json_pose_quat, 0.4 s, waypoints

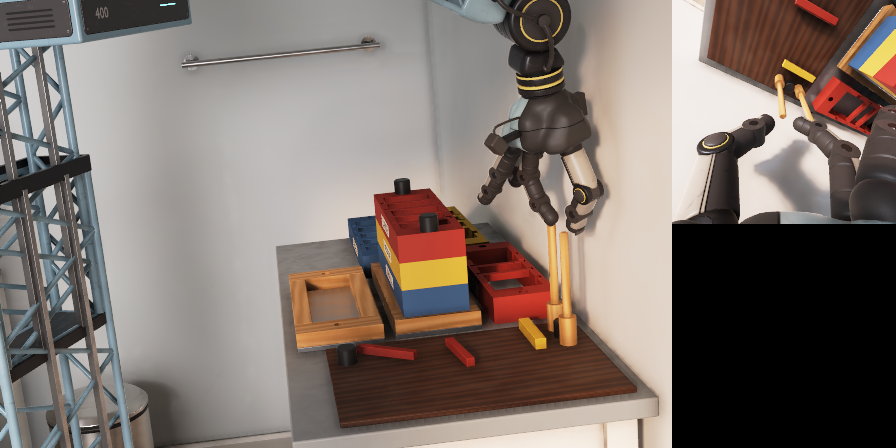R 844 -59 195, 7 20 -98, -77 63 8, 24, tips 0 -25 176, 30 122 159, 0 23 178, -30 125 157. Base. Camera 1042 -1423 537, -35 91 -24, 94 34 -9
{"arm": {"position": [0.844, -0.059, 0.195], "rotation": [0.075, -0.421, 0.901, 0.078], "gripper": 0.024, "thumb": [0.000, -0.025, 0.176], "index": [0.030, 0.122, 0.159], "middle": [0.000, 0.023, 0.178], "ring": [-0.030, 0.125, 0.157]}, "base": [0.000, 0.000, 0.000]}

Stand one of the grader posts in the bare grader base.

{"arm": {"position": [0.845, -0.060, 0.153], "rotation": [0.080, -0.420, 0.901, 0.075], "index": [0.030, 0.126, 0.155]}}
